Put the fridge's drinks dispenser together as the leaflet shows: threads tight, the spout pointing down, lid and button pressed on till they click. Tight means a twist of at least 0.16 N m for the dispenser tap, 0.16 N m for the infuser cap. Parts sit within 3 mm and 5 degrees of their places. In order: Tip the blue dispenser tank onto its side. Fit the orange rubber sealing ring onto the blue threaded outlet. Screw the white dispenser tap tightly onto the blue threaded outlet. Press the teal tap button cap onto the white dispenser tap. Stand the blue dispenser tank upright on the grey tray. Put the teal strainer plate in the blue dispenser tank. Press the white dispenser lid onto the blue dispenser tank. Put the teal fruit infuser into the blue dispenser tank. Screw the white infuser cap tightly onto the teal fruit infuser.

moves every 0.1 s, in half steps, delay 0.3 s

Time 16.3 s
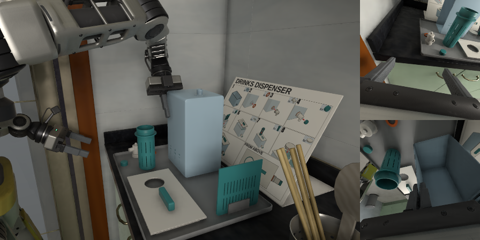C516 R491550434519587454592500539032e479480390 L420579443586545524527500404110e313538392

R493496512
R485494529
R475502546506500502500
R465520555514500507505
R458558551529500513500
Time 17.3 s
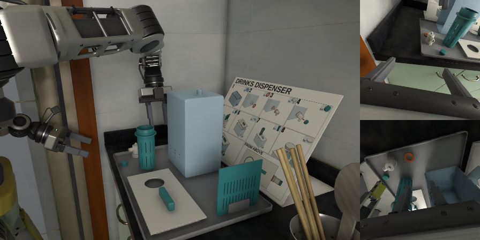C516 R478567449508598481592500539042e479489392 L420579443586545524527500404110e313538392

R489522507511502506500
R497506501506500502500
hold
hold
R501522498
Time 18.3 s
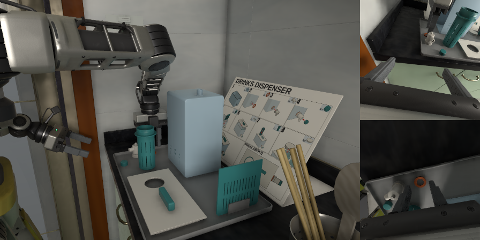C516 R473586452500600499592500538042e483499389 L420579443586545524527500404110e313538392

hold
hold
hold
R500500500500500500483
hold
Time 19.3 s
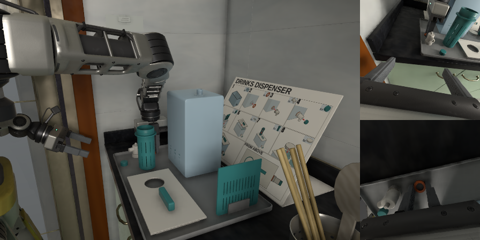C516 R473589452500600500592500538025e482501389 L420579443586545524527500404110e313538392

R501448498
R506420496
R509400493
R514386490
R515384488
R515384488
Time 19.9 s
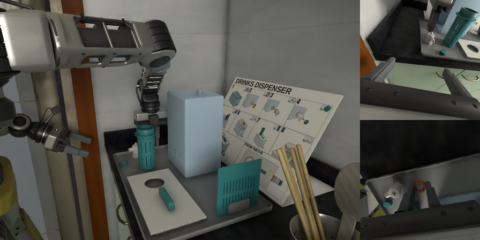C516 R474576452500600500592500538027e485489386 L420579443586545524527500404110e313538393

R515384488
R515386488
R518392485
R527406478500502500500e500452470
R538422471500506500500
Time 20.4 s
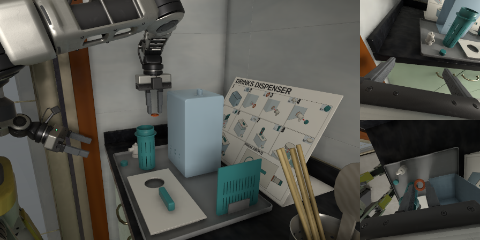C516 R478544448500600500592500538025e488472378 L420579443586545524527500404110e313538393

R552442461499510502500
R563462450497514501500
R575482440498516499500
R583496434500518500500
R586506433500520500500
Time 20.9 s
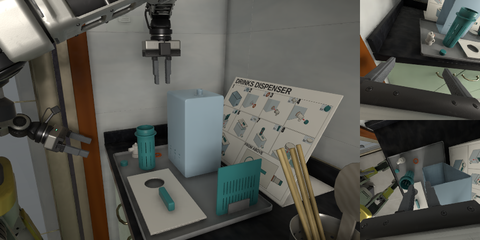C516 R488522440500600500594500533025e491464367 L420579443586545524527500404110e313538392

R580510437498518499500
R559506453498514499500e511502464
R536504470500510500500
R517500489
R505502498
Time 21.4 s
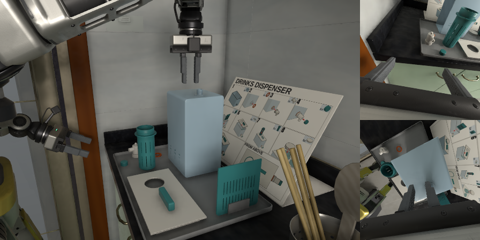C516 R510522423500600499599500516025e497465352 L420579443586545524527500404110e313538392

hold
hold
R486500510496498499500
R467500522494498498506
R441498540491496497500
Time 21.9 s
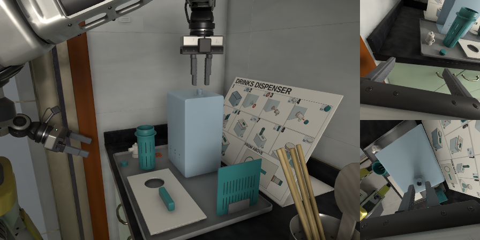C516 R513522421500600500599500513025e497465350 L420579443586545524527500404110e313538392

R419498554488494498505
R405500564486494497500
R403504563484496496506
R413516558486496497500
R427532550490496498500e455512571
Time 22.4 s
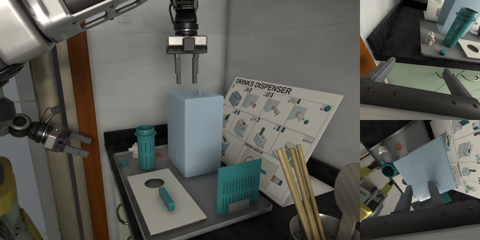C516 R498522430502600491599500517036e491463366 L420579443586545524527500404110e313538392

R442554537492496499500
R458572527494496500500
R477592517
R491608507498500499500
R496618501
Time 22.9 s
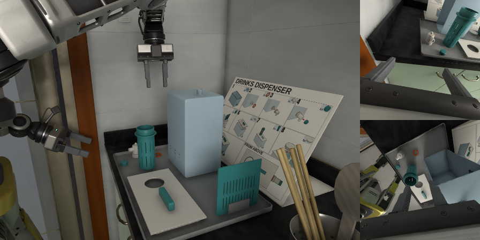C516 R478531444505598480598500521042e481469384 L420579443586545524527500404110e313538392

R500622500
R500620500
R500608500
R500580500
R500550500
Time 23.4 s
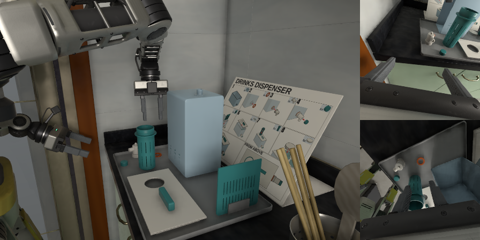C516 R475562445505598478598500521042e481486390 L420579443586545524527500404110e313538392

R502524501
hold
hold
hold
hold
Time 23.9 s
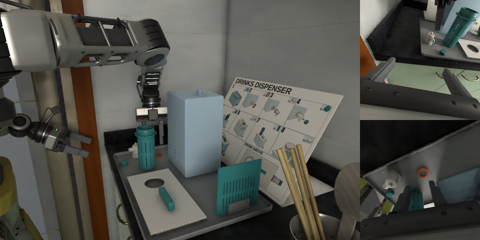C516 R476578445505598479598500521042e480494392 L420579443586545524527500404110e313538392

R511496506494500498500
R518494509488500498500
R511496504
hold
hold
hold
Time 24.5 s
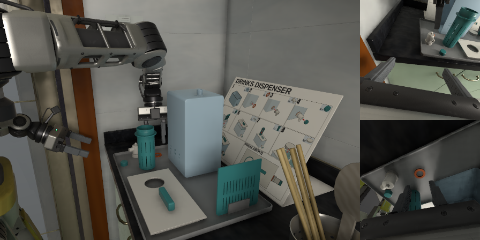C516 R478577447506596474598500521042e477496394 L420579443586545524527500404110e313538392

R499524502498500499500
R500546500
R500554500e489548502
R500546500e491546501
R500530500
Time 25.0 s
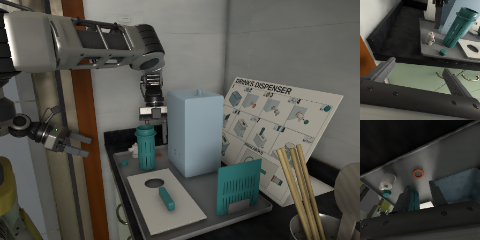C516 R478581446506596473598500521042e475500395 L420579443586545524527500404110e313538392

R500512500
hold
hold
R500504500500500500483
hold
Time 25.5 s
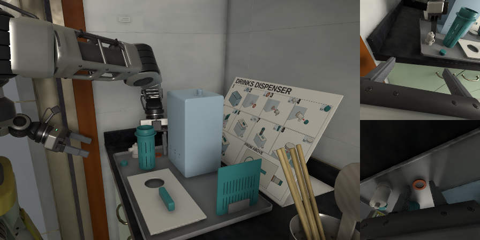C516 R478589446506596473598500521042e474506395 L420579443586545524527500404110e313538393

hold
hold
hold
hold
R503480499
